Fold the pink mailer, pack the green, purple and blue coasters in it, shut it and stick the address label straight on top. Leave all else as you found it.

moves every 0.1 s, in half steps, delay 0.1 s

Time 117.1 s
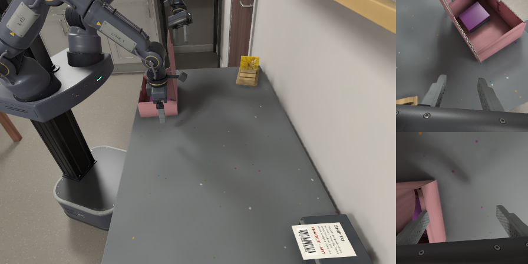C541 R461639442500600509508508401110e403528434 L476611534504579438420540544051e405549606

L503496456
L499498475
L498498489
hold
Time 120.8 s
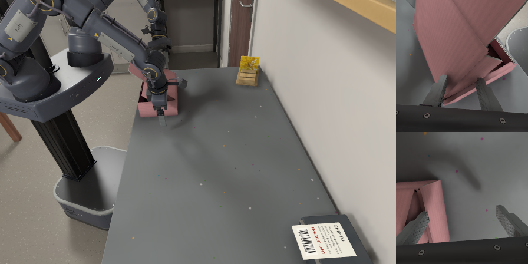C541 R461642442499597523508523403110e404532426 L453630512505580440418537543047e410546602

L568426507524470520503
L561426481528462522540
L537436444529458518540
L512446417530456511540e531432394
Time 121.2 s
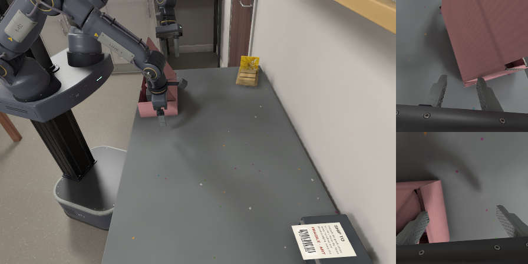C541 R461642442499597523508523403110e404532426 L466615511504590457405517527055e413531590

L485454401529458500537
R493538496482500500500 L467458397526462491500
L448460391522468482500
L439464395518474475500
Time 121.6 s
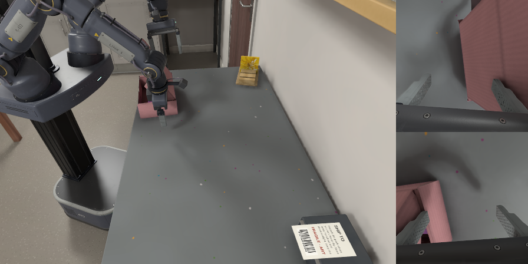C541 R461642442499597523509523403110e404532426 L464606494513596476401514504099e418518568

L427472400511482470500e492468414
L428482415505490466500e494478425
L443484441502496474500
L461488461500498482500
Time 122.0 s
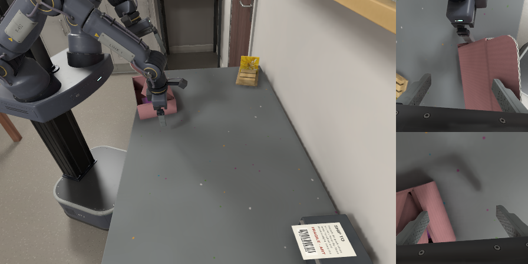C541 R461642442498597523509523403110e404532427 L449599473538592489407537494100e416510550

L479494481
hold
hold
hold
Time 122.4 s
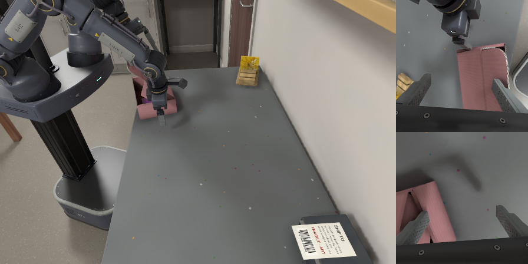C541 R461642443498597523509524403110e404532427 L446598470543590490410542493100e415509544

hold
hold
R493536492 L472538478500476500500
R493536494 L445576460500456500500
L437602460500464500500
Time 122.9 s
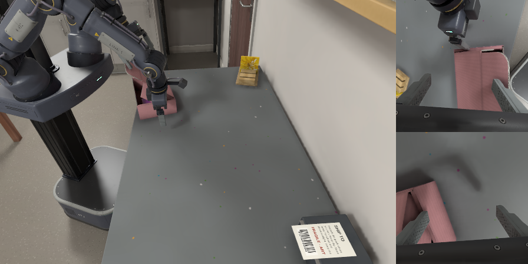C541 R461642443499597523508523403110e404532427 L442603467543590494411542483099e417509541

L452602477
L465608490e536548420
L475606495e536556426
L486588497500500498500e528552436
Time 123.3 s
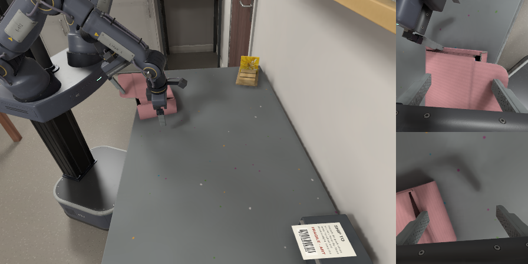C541 R461642443499597523508523403110e404531427 L433625462544590499413542474099e425518519

L492572498501500496500
L498556500501500494500
L496548501501500494500
L490532500501500494500
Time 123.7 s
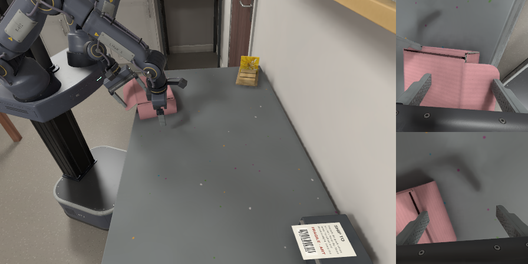C541 R461642443499597523508523403110e404531427 L432639462547588499415545474099e429527507

L480518496502500498500
R491536492 L484502497496500518500
R490536492 L494488499490500535500
L511476504494500519500
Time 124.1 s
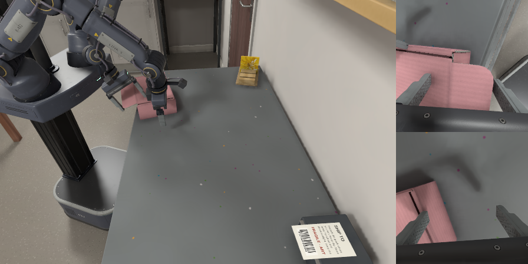C541 R460642443499597523508523403110e404531427 L428642461541591498412539474100e430530504

R488536491 L523472507501500494500
L529466508504500480500
L537462510504500482500
L546464514501500494500
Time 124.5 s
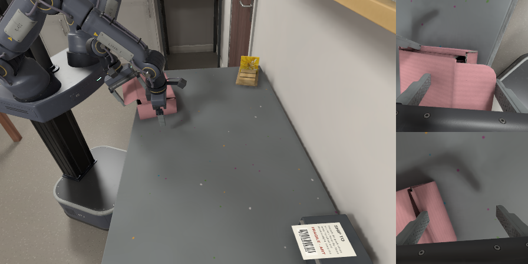C541 R460642443500597523507523403110e404531427 L431637462541591498412539474101e430526511

L558472517499498506500
L567488521494498517500
L565504520493500525500
R491538492 L546518514492500529500
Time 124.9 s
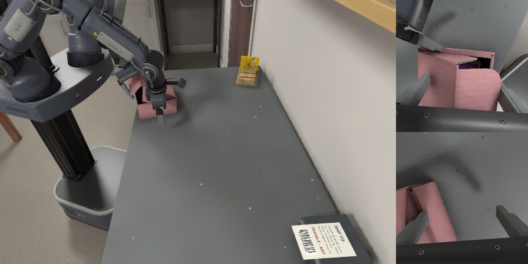C541 R460642443500597523507523403110e404531427 L442631465536593496410533473102e431523521

R493538492 L521530507491500531500
L504536501489500532500e538544543
L492534498488498534506e538548541
L484530497491498533500
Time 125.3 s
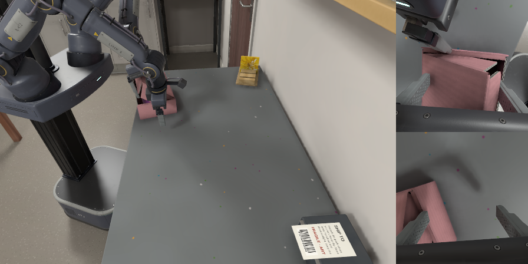C541 R460642443499597523507523403110e404531427 L447634467521597491406517472103e435526531

R493536492 L476520497493500525500
L458510495496500518500
L433506496497500514500
R493536492 L412502499498500508500
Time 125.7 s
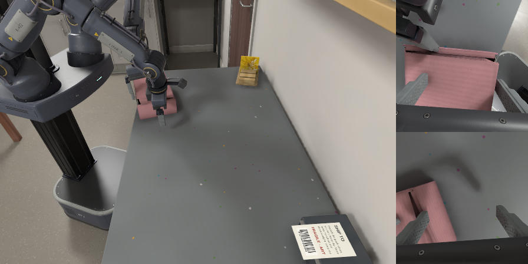C541 R460642443499597523507523403110e404531427 L442636466509599488404505471110e439530534

L403504506500500502500
L416510509500500500500e484484470
L437516507500500498500e492494472
L464518505
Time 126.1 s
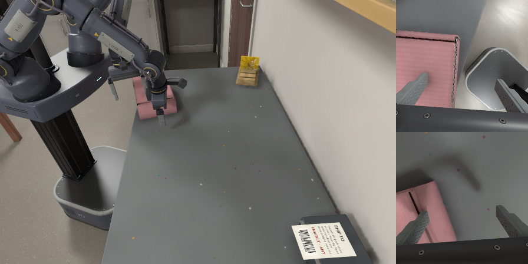C541 R460642443499597523508523403110e404531427 L424637467509599488404505472110e435526529

L481518504
hold
hold
hold
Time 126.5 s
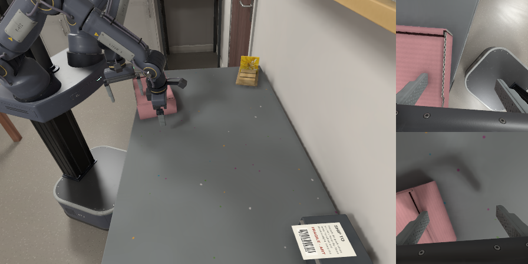C541 R460642443499597523508523403110e404531427 L421639467510599488404507472110e434526526

R493518492486500499500 L499492504
R494496490490502500460 L502474509499498504460
R491468474497510495460 L513450523498492502460
R492444451504520489460 L524436542496488501460
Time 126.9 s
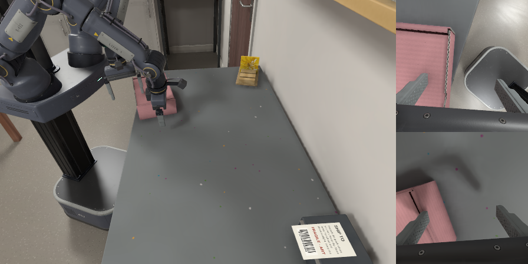C541 R460641442498597523506523403110e404531427 L422636468509599488404505471110e433525528

R486450413510534484500 L537434567493482505500
R484472386514546481460 L548444588492478507500
R481490369515552479460 L555450596492474509460
R480492365515554477460 L555452598494474509460e432478606
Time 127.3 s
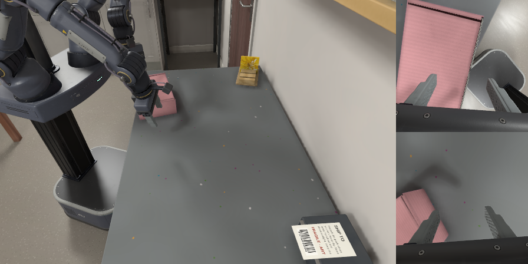C541 R458633422517594528483531406066e393523415 L430623483508598484409500458075e424516549

R478492364515554477465 L552454593494474509460
R479492362515554477500 L547460586494478507460
R477492358515556477500 L537470567495482505460
R477490362515554479500 L522482542497490503460
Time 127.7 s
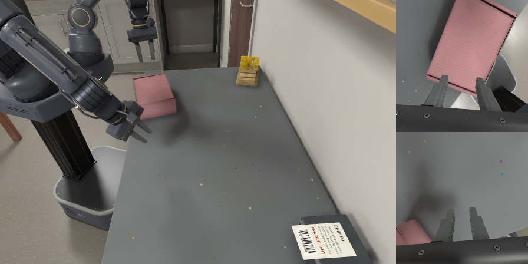C541 R454631393544586526455546423024e379522395 L441614502505598480418493443037e408511568

R477490360515554479500 L510492521500494502470
R476492356515556477500 L502496509500498500500
R477490360515554477500 L498500502
R475490360515554477500
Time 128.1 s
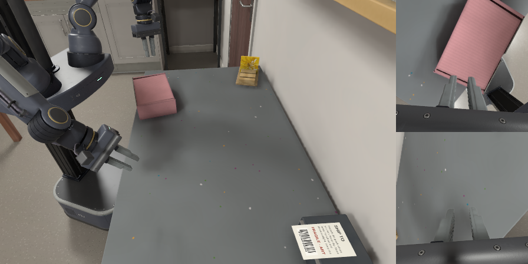C541 R449629364565575513438562451024e364527381 L443612506505598480421491440010e403509570

R474490355513554476500e450538456
R472492355513554476500e457540462
R474490357515554477500e461546463
R473490359515554479500
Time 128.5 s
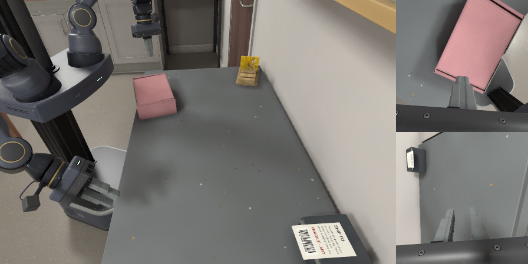C541 R444627333578563492437576484024e353535371 L443612506505598480421491440000e403510570

R472490363513554478500
R472490375512550480500
R476492401510538484500
R487492436506524489500
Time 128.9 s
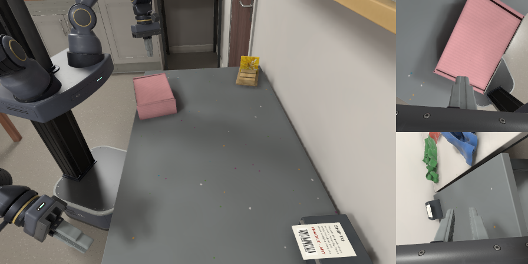C541 R438626305579553469449585514024e347544365 L443612506505598480421491440000e403510570

R494496470503512495500
hold
hold
R501498504498500500500
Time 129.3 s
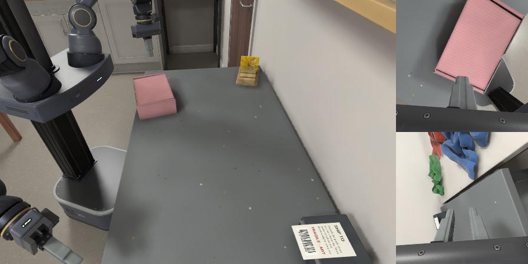C541 R437625298578551464453586520024e347547364 L443612506505598480421491440000e403510570

hold
hold
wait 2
R499498504 L499500504
R499498506 L499500506
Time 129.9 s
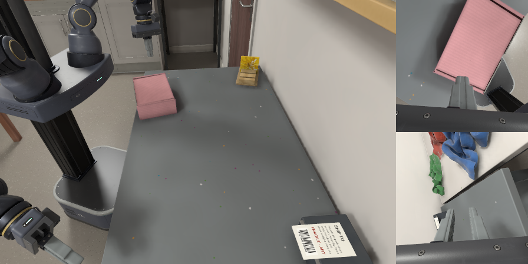C541 R438625299578551464453586519024e347548363 L443612506505598480421491440000e403510570

hold
hold
hold
B501498503
B503491512
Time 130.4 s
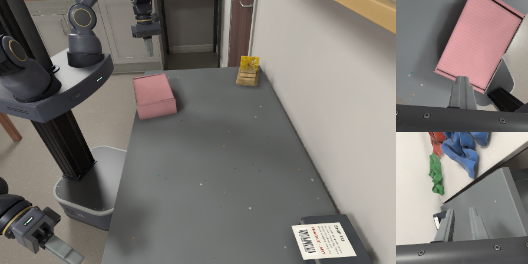C541 R438625299578551464453586519024e346548363 L443612506505598480421491440000e403510570

R500498502 B508480526
B513469542
B517460554
B520452564
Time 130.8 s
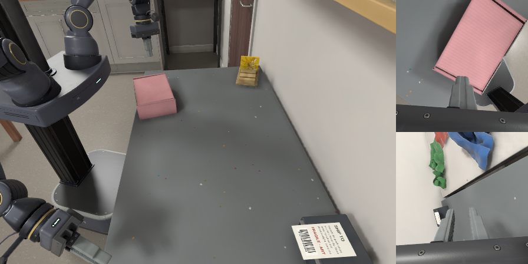C541 R455625299581551471452586515024e356548356 L442612506507598480426491433000e398510567

B522447571
B524445575
B524446575
B524448572
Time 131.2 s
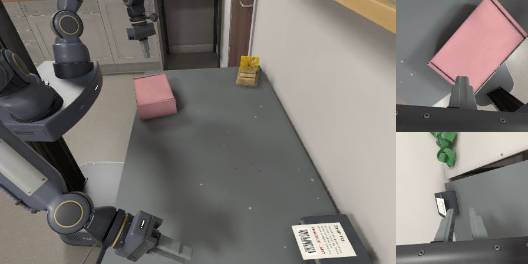C541 R496625303585551489449586505024e386548340 L440612502511598482442491419000e385510554

B522451567
B518457558
B514466546
B509477532
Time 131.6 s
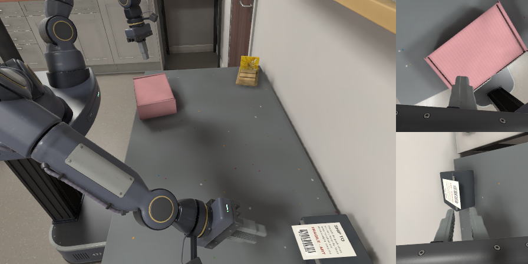C541 R531626314586551505449586496024e417548329 L439612500514598484458492410000e374510540

B505487518
hold
hold
hold
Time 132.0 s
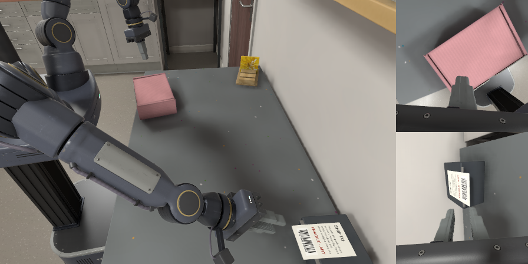C541 R539625318586551508450586493024e427547327 L439612500514598485462491408000e372509535

hold
hold
hold
hold
R500496492500502500500 L498498500
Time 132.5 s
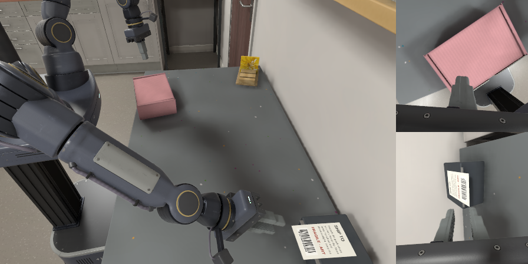C541 R538625318586551508450586493024e427548328 L439612500514598485462491408000e372510535

R500496480502506498500 L499498496
R501496476502506498500 L501496494
R501498478502506498500 L501496496
R501496486
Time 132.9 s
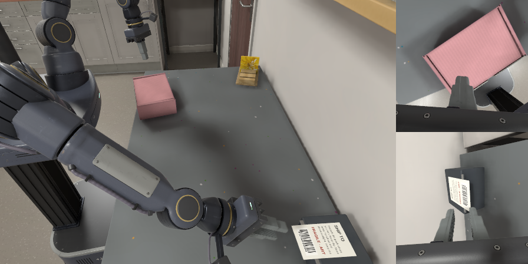C541 R539625315586550506450586496024e427548327 L439612499514598485462491408000e372510535

hold
hold
hold
R501506504501500494500
R507514506501500488500
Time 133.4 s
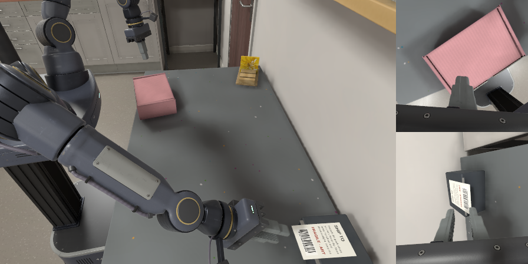C541 R539625313586550505450587497024e428549327 L439612498514598485462491408000e372510535

R515530505501500478500
R525536507501500467495
R528538504501500465500
R532532505500502469500
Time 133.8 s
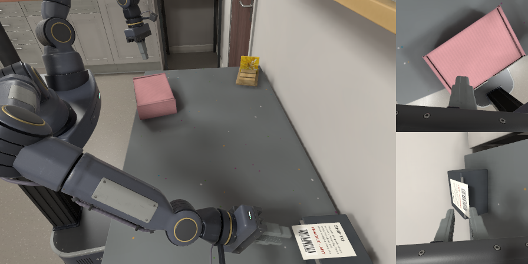C541 R543631314593537506463593498024e424565319 L439612498514598485462491408000e372510535

R536520506501500478500
R536510506501500486500
R530502504
R520500504501500496500
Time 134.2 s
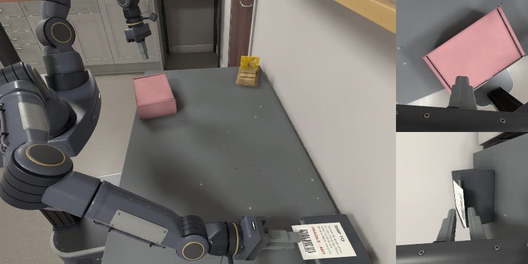C541 R550636315598520506480598499019e427582320 L439612498514598485462491408000e372510535

hold
hold
hold
R498496502498500500481
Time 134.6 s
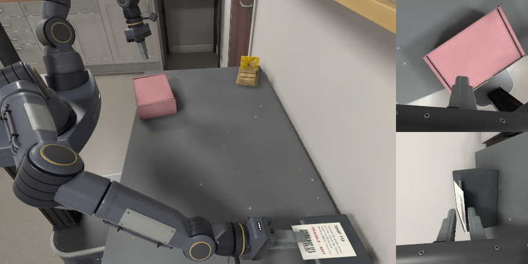C541 R553636315598519506481598499019e429584322 L439612498514598485462491408000e372510535

hold
hold
hold
hold
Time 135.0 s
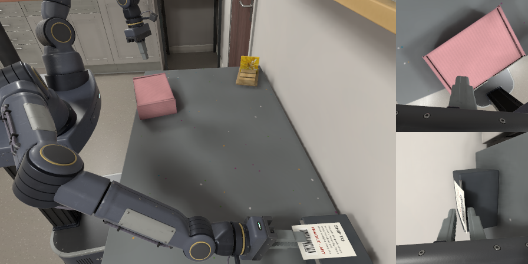C541 R553636315598519506481598498010e429584322 L439612498514598485462491408000e372510535

hold
hold
hold
R498498502
R494492501500500502500
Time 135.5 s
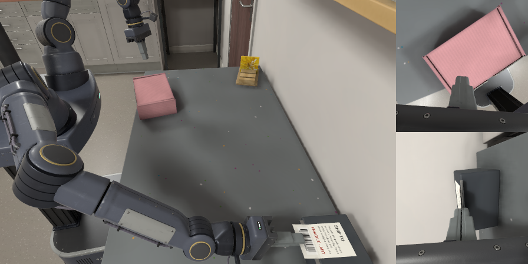C541 R553636315598518506482598499000e429584322 L439612498514598485462491408000e372510535

R488480499
R480466500499500504500
R467450499501500506500
R459442501500500510500
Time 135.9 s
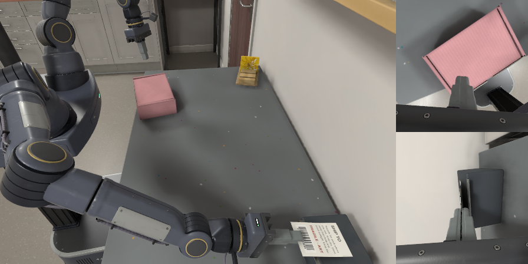C541 R551631315598520506480598499000e427580320 L439612498514598485462491408000e372510535

R448432511499496514500
R443432529499492514500
R436448560498482510500
R433470592499472506500
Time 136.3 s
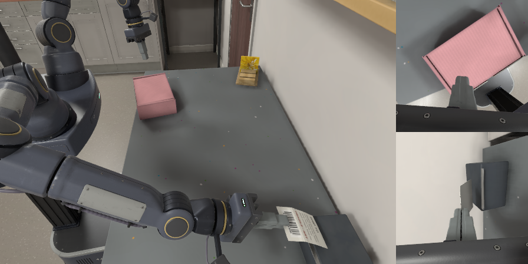C541 R540618318595529509471596497000e418563316 L439612498514598485462491408000e372510535

R432488614500464502500
R431496628500460500500
R428502636500458500500
R428502636500456500500
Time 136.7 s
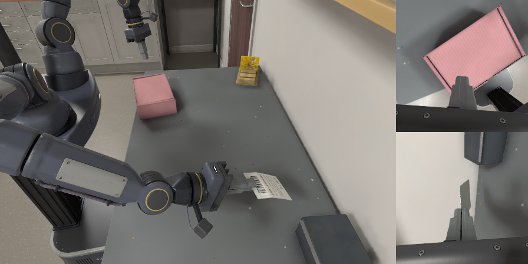C541 R528616338590531529471595490000e412551317 L439612498514598485462491408000e373510535

R428502636502456500500
R428502636502456500500
R426500635500458498500
R425502631500458498500
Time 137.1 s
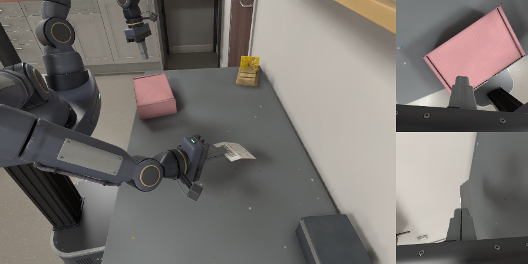C541 R513617366578531555474595482000e411546319 L439612498514598485462491408000e373510535

R427500630500458500500
R425502631500458500500
R425502631500458500500
R426502627500458500500
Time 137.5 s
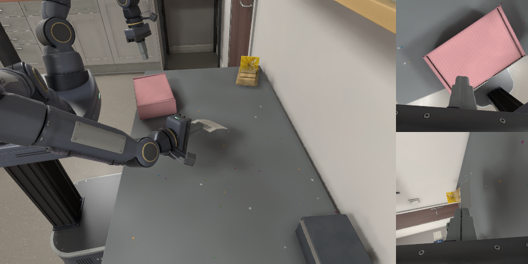C541 R495617396556531577482595475000e415544321 L439612499514598485462491408000e373510535

R423500629500458500500
R422502626500458500500
R422502624500458500500
R425502621500460500500
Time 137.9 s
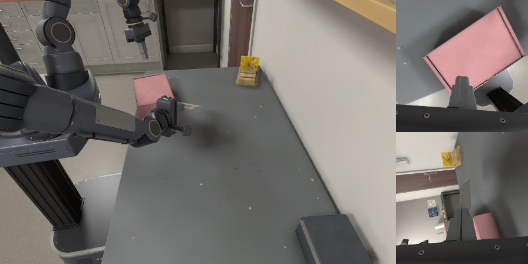C541 R479618423531531590491595471000e424545326 L439612499514598485462491408000e373510535

R425500621500460500500
R425500621500460500500
R423500620500460500500
R423502620500460500500
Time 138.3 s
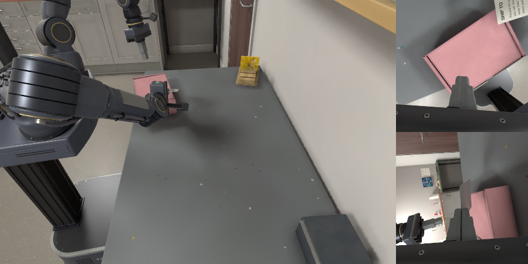C541 R464618448503531595499595469000e437548336 L439612499514598485462491408000e372510535

R427502613500462500500
R430502606500464502500
R446500578500472500500
R467498548500482500500
